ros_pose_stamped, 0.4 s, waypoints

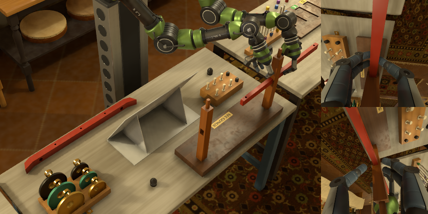R 609 171 301, 4 29 -96, -96 26 4, 34, tips 0 -26 145, 12 25 146, -12 25 146. L 623 317 227, -5 -14 -99, 100 -4 -5, 12, tips 0 15 144, 12 -14 146, -12 -14 146. Base. Camera 1314 -1160 1587, -49 49 -72, 70 71 1
right_pose: {position: {x: 0.6093, y: 0.1710, z: 0.3013}, orientation: {x: -0.599, y: 0.787, z: 0.105, w: 0.106}}
right_gripper: {position: 0.0341}
right_thumb: {thumb_x: 0.0000, thumb_y: -0.0262, thumb_z: 0.1454}
right_index: {index_x: 0.0115, index_y: 0.0250, index_z: 0.1463}
right_middle: {middle_x: -0.0115, middle_y: 0.0250, middle_z: 0.1463}
left_pose: {position: {x: 0.6233, y: 0.3167, z: 0.2269}, orientation: {x: 0.718, y: 0.693, z: -0.065, w: 0.031}}
left_gripper: {position: 0.0118}
left_thumb: {thumb_x: 0.0000, thumb_y: 0.0147, thumb_z: 0.1440}
left_index: {index_x: 0.0115, index_y: -0.0143, index_z: 0.1459}
left_middle: {middle_x: -0.0115, middle_y: -0.0142, middle_z: 0.1461}
base: {forward: 0.0000, left: 0.0000, turn_left: 0.000}

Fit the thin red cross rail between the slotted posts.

right_pose: {position: {x: 0.6191, y: 0.1839, z: 0.2469}, orientation: {x: -0.694, y: 0.714, z: 0.066, w: 0.064}}
right_gripper: {position: 0.0346}
right_thumb: {thumb_x: 0.0000, thumb_y: -0.0265, thumb_z: 0.1454}
right_index: {index_x: 0.0115, index_y: 0.0253, index_z: 0.1462}
right_middle: {middle_x: -0.0115, middle_y: 0.0253, middle_z: 0.1464}
left_pose: {position: {x: 0.6230, y: 0.3164, z: 0.2279}, orientation: {x: 0.718, y: 0.692, z: -0.066, w: 0.032}}
left_gripper: {position: 0.0000}
left_thumb: {thumb_x: 0.0000, thumb_y: -0.0057, thumb_z: 0.1348}
left_index: {index_x: 0.0115, index_y: 0.0045, index_z: 0.1379}
left_middle: {middle_x: -0.0115, middle_y: 0.0065, middle_z: 0.1362}
